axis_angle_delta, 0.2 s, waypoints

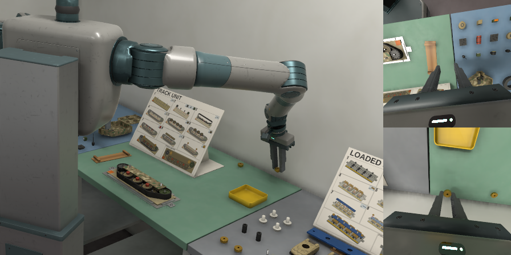R 647 -593 887, 25 -15 -96, 50 87 0, 25. L 646 173 927, 0 0 -100, 48 88 0, 44. Base. Camera -1113 -695 1658, 91 24 -35, 29 -95 8

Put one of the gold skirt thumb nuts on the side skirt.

right position: -3.7 5.6 0.6; rotation: 0.67 0.74 -0.01 0.3; gripper: 0.0
left position: 0.0 0.0 0.0
base: 0.0 0.0 0.0
